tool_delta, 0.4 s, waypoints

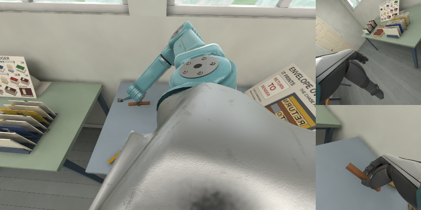R -115 595 508, -1 100 0, -4 0 100, 11, tips 15 33 124, 24 59 126, 7 60 125. L -468 306 -235, 0 100 0, 94 0 -34, 96, tips 15 12 123, 21 -106 124, 4 -106 125. Base. Head -70 51. Camera 686, 0 77 63, 100 0 0

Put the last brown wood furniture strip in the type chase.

R491379492500499492489t501513496i499493497m499495497 B500500500
